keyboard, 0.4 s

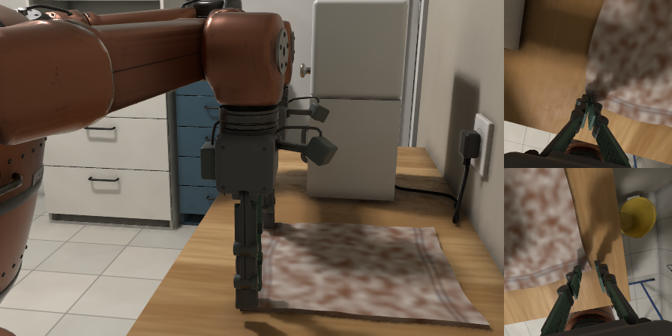R -3 307 579, 0 100 0, -11 0 -99, 32. L 23 319 827, 0 100 0, -11 0 -99, 3. Camera 1064, 0 28 96, 100 0 0

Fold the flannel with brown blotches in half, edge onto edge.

R> d1 f10 s1 L> x3
